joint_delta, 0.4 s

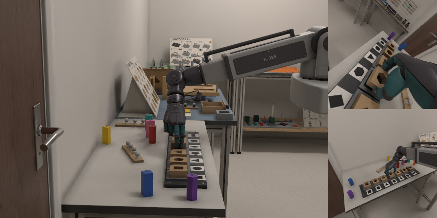R joints 1 74 68 37 -78 -100, 558 103 56, -1 -2 -100, 0 100 -2, 49, tips 15 14 122, 24 78 123, 6 78 123, -8 28 64, -17 31 57. Torso joints 693. Base. Camera 569 1588 504, 3 -98 -22, -100 -3 2

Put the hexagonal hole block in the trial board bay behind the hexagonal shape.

R505491514504478508485t501518496i499489499m500489497r500500499l501500500
